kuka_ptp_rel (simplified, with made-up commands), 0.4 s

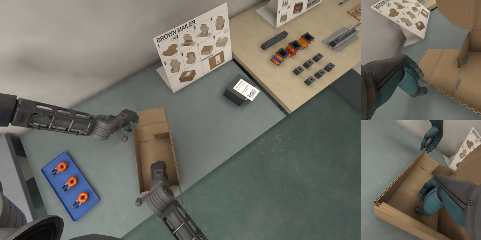R joints -5 5 -67 93 158 57 -144, 224 141 799, -4 -3 -100, 80 60 -5, 25, tips 15 27 124, 21 66 126, 4 67 125, -12 67 122. L joints 62 73 -121 112 -2 -38 102, 368 354 838, -6 0 -100, -100 -4 6, 30, tips 15 -24 124, 21 -70 126, 4 -69 125, -12 -70 122. Torso joints 505. Base. Head 26 69. Camera 211 24 1643, 33 16 -93, 44 -90 0

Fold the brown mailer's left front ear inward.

R: PTP_REL {A1 -0.01, A2 0.08, A3 0.02, A4 0.09, A5 0.02, A6 0.03, A7 -0.03}
R: GRIP(33.4)
L: PTP_REL {A1 -1.60, A2 -5.54, A3 2.96, A4 0.42, A5 4.90, A6 -10.13, A7 5.49}
L: GRIP(30.1)
